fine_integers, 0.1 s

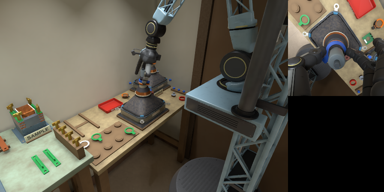R 499 177 235, 13 20 -97, 82 -58 0, 45, tips 0 -35 176, 30 95 176, 0 33 178, -30 95 176. Camera -208 834 646, 64 -60 -48, -69 -73 -1
49882,17666,23517,-26732,-13876,-3201,4457,0,-3494,17554,3034,9535,17622,0,3293,17769,-3034,9469,17601

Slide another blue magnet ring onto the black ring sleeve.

49896,17678,23600,-26734,-13874,-3198,4443,0,-3584,17548,3034,9483,17665,0,3352,17821,-3034,9476,17595
